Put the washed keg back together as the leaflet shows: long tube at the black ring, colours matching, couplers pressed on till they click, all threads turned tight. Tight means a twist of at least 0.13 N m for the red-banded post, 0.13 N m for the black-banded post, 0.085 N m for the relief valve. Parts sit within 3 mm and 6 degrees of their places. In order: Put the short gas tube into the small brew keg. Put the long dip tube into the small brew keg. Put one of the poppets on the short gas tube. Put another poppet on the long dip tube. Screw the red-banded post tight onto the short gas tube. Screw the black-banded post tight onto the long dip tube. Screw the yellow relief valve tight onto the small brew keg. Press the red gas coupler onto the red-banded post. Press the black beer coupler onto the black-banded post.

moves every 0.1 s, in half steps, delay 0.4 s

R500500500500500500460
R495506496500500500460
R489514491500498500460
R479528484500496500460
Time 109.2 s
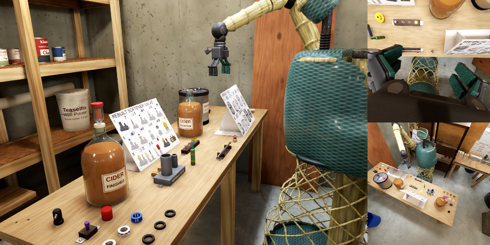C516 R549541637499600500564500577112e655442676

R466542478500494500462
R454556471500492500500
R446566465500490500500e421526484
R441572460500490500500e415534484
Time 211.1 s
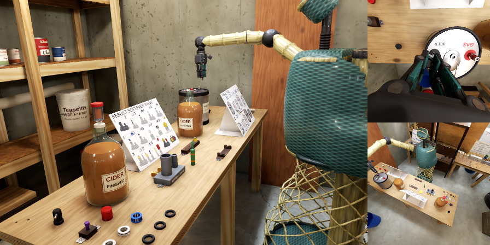C516 R530554765500600499436500423013e642496724

hold
R500506500502500501500
R499512502
R497514501
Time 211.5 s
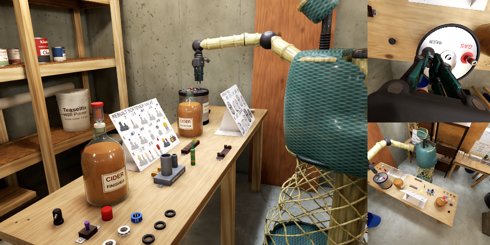C516 R525560761500600499445499417013e639498724

R498512499
R499514497
R501516498
R501518498
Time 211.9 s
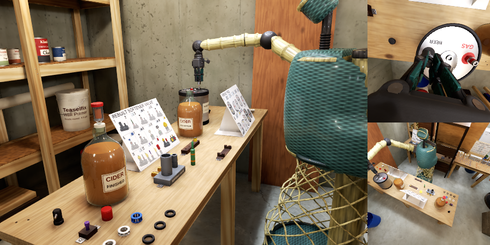C516 R525561761500600500445500417013e639499724

R500518500
R500514500
R500510500
R501508498
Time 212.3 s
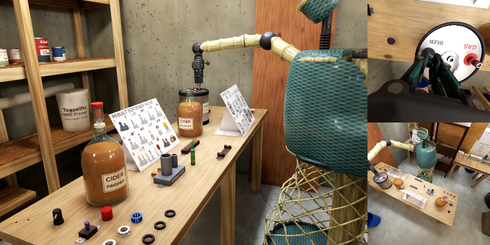C516 R525565761499600500445500417013e639500725

R501510498
R500510500
R500508500
hold
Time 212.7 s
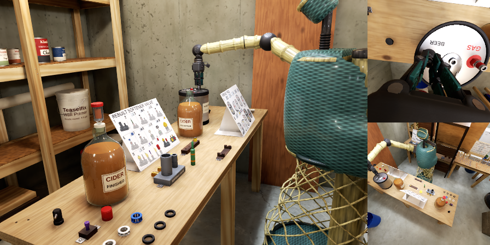C516 R525568762499600500445500417013e639501725

hold
R498506499501542498500
R500506500503586499500e494486489
R499506497503602499500
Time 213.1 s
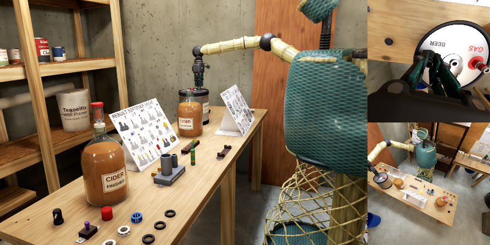C516 R525570762499600500445500417013e639501726

R500504500501604498500
R500504500500602500500e489478484
R500504500501602498500
R500504500501604498500e488482484
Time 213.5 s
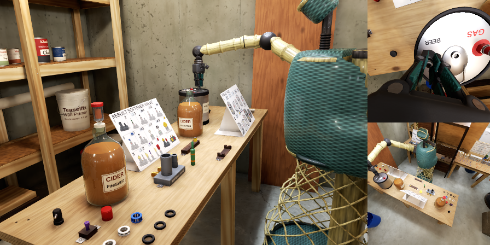C516 R525570762499600500416500446013e638500724

R501504498501604498500
R500504500501602498500
R501504498501602498500
R501504498501602498500e486480478
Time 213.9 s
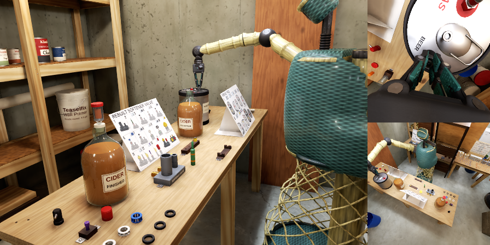C516 R525570762500600500401500512013e636495720

R501504498501602498500
R501504498501602498500
R501504498501602498500e478482475
R501504498501602498500
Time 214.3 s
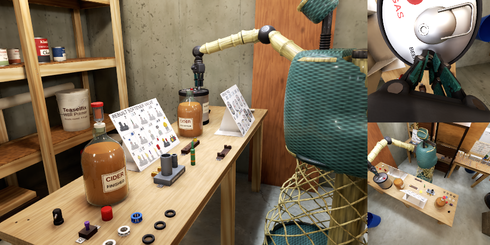C516 R524570762499600500447500585013e634490716

R500504500499604497500
R501504498499604497500
R501504498501602498500e477484472
R501504498501602498500
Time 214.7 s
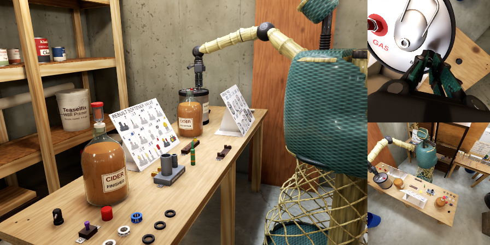C516 R524570762499600500522500597013e630485711

R501502498501602498500
R501502498501602498500
R501502498501602498500e471490467
R501502498501602498500
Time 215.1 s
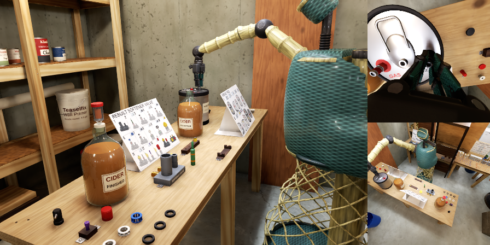C516 R524570762499600499585501553013e625481704

R500502500501602498500
R500502500501602498500
R500502500501602498500e469496466
R500502500501602498500
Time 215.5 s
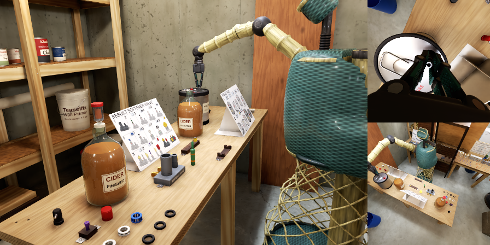C516 R524570761499600500599501487013e620478697

R500502500501602498500
R500502500501602498500
R500502500501602498500
R502500501501602498500
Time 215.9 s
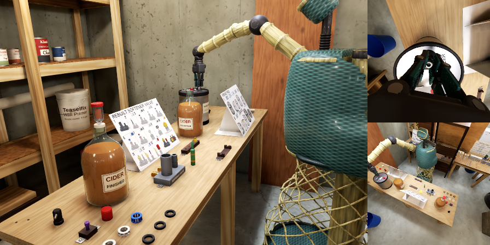C516 R524570761499600500560501420013e613476689

R502500501501594498511e472508470
R500500500501558498500
hold
hold
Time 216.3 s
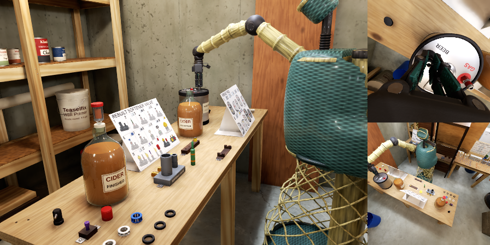C516 R524570761499600500486500401013e606477681

R501500498501492498500
R501500498500456500500
R500500500500416500500
R502500501500400500500
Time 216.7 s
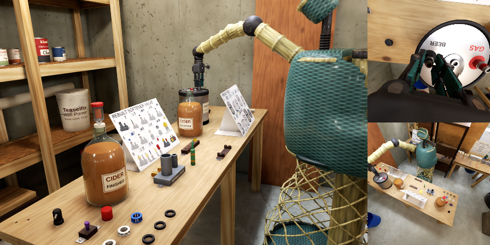C516 R524571762499600500443500418024e602478677

R500500500499396502500
R499498497499396502500e538496543
R501498498500396500500
R500498500498398499500
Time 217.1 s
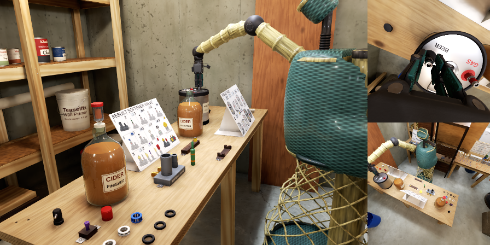C516 R524571761500600500474500403024e604477679

R500498500498398499500
R500500500500396500500
R501500498499396502500e532508541
R501500498497398501500
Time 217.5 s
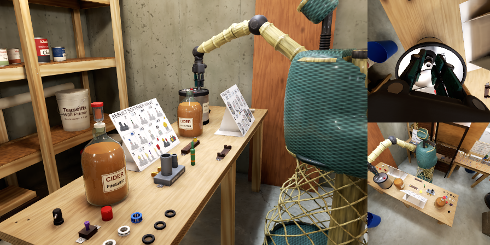C516 R525571761500600500560500420024e612476687

R500500500498398499500
R498500499500396500500e527516538
R498500499500396500500
R502498501499398502500
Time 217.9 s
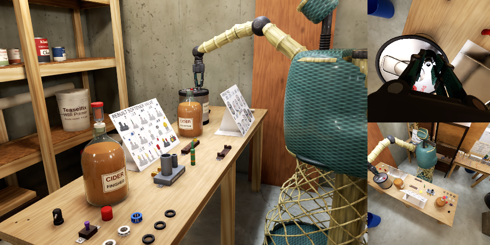C516 R525570761500600500599500487024e619478696

R500500500497398501500
R499500497500396500500
R499500497500396500500e521522531
R499498497500398500500
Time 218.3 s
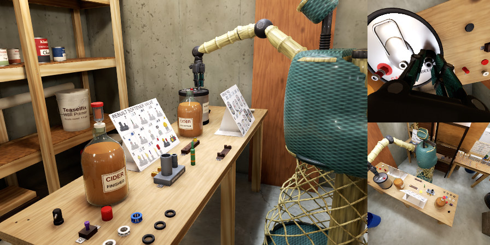C516 R525570762500600500584500554024e625481704

R502500501500398500500
R500500500498396499500
R498500499498396499500e517526525
R498500499499396502500
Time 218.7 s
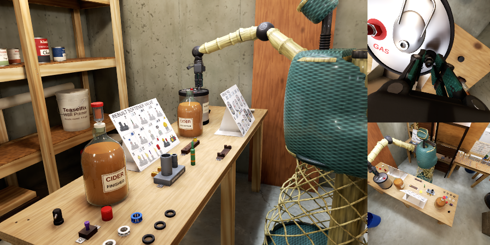C516 R524570761500600500520500598024e629485710

R500500500499398502500
R501498498500398500500
R499498497500396500500e514526522
R499500497500396500500
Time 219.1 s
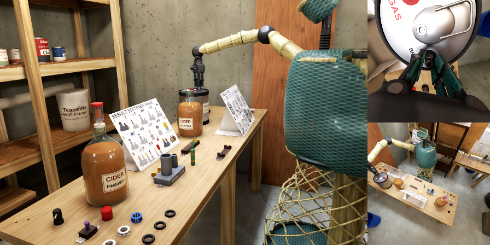C516 R524570762501600500436500577024e633490716

R502502501498398499500
R500500500498398499500
R499500497500396500500e510524517
R499498497500396500500
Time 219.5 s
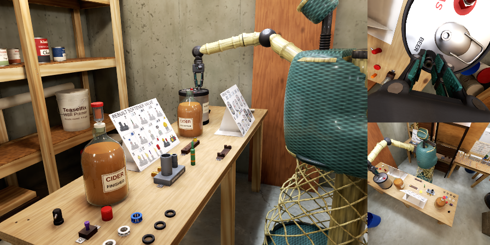C516 R524570761500600501400500507024e636495720

R500498500499404502500
R498500499499440502500
hold
hold
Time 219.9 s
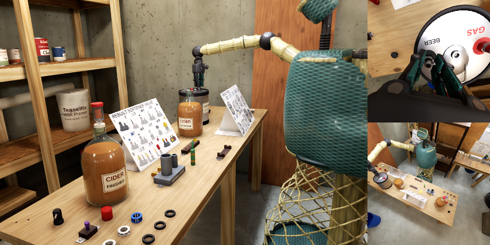C516 R525570761500600501425501434024e638500724

R501498498
R501498498500500500485
hold
hold
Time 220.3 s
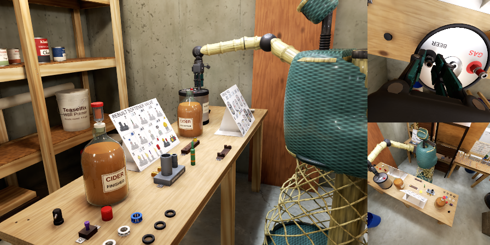C516 R524570762499600500454500411024e639502726

hold
R500500500500508500500
R500500500500544500495e496496498
R500500500500584500500
R500500500500602500500
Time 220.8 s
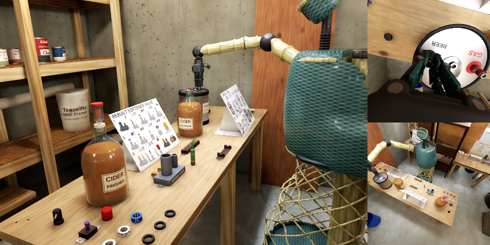C516 R525570762499600500454500411014e639502726

R499500497500604500500e491482487
R499500497500602500500
R500500500498602499500
R500500500500604500500e489480484
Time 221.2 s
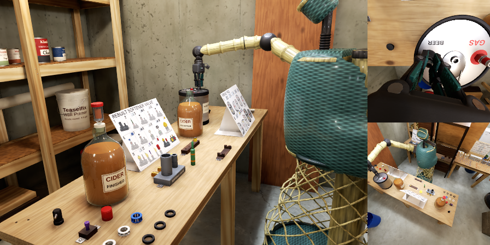C516 R525570762499600500427500432013e639500725

R501500498500604500500
R500500500500604500500
R500500500500604500500
R499500497501604498500e487478479
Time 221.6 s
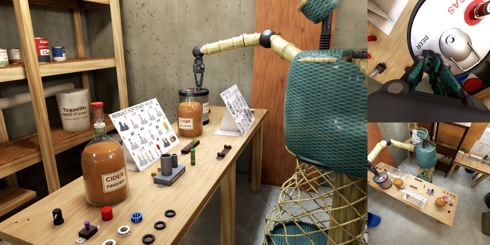C516 R525570762499600500400499504013e637496721

R500500500501602498500
R500500500500602500500
R500500500500604500500
R500500500500604500500
